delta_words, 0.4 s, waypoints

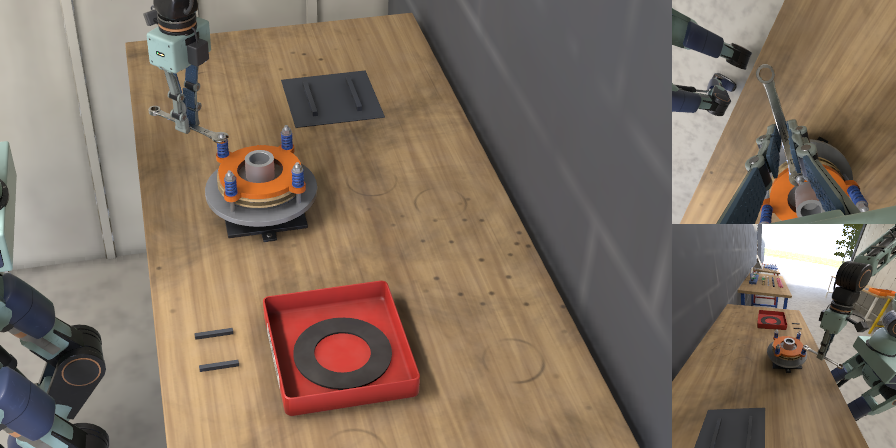R -271 1094 1650, -1 100 0, 57 1 82, 12. Base. Camera 1231, 0 63 78, 100 1 0

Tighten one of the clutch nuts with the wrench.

R right 16 down 1 away 16 cw 15 close 12 B500500500
